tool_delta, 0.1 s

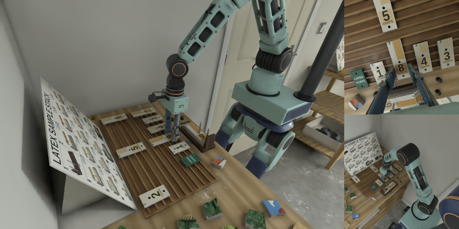R 29 496 623, 0 100 0, -51 0 86, 41. Base. Camera 533, 4 55 84, 100 -7 0

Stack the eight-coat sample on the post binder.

R500500496500500501491 B500500500
